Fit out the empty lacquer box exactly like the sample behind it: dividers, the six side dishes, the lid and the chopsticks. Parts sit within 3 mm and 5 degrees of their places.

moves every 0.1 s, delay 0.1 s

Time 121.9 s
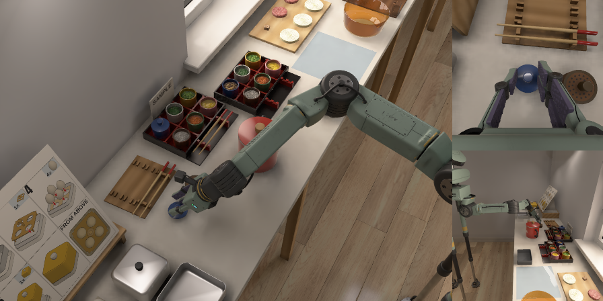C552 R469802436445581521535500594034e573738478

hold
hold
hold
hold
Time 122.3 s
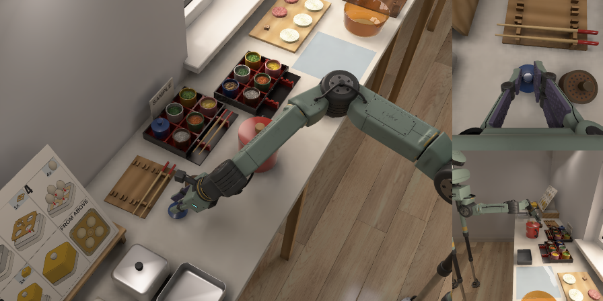C552 R469802436445581520535500594016e573738478

hold
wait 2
R500493501500500500504
R501484503e503487501
R504470509
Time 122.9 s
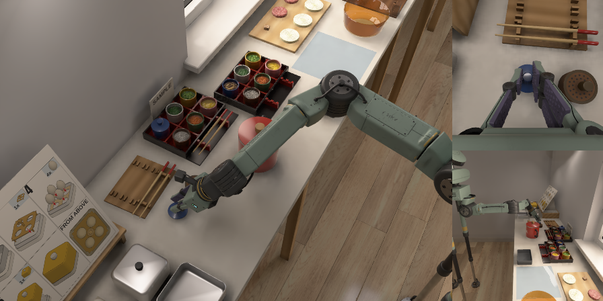C552 R469800436445581520535501594016e573736479

R507462515
R511458524
R514458532
R518465542500501500500
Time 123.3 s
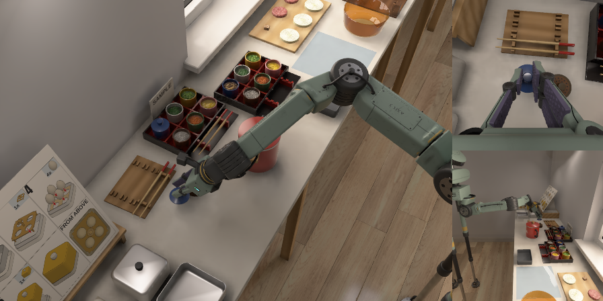C552 R472785443445581520535501594016e581727484

R521477547500502500500
R522488553500503500500
R523495553500503500500
R524499555501503500500
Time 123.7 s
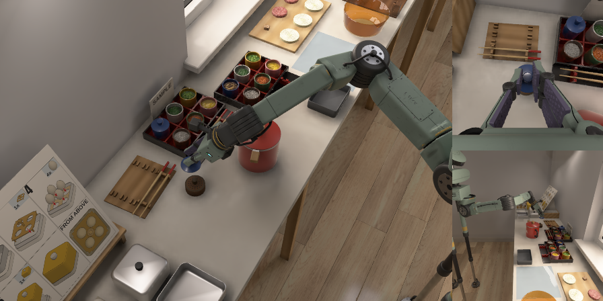C552 R480777463445581522538501593016e595724494

R524500554500503500500
R523500554500504499500
R523500553500504499500
R524501553500503500500
